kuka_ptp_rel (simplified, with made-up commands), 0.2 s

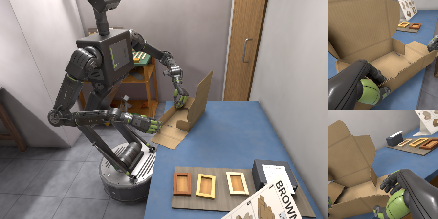R joints -27 31 -4 127 29 -25 66, 384 -170 62, 41 78 -47, 89 -44 4, 40, tips 15 20 124, 21 74 125, 4 75 125, -13 74 121, -28 77 109. L joints 38 42 -60 112 50 -46 45, 421 33 48, -17 -47 -86, -92 40 -4, 0, tips 18 -40 123, 22 -53 126, 5 -49 124, -12 -45 120, -26 -49 109. Torso joints 426. Base. Camera 801 -939 694, -36 76 -54, 92 39 -6

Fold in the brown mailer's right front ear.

R: PTP_REL {A1 5.58, A2 5.58, A3 -3.30, A4 -4.43, A5 5.75, A6 1.48, A7 -0.04}
R: GRIP(40.2)
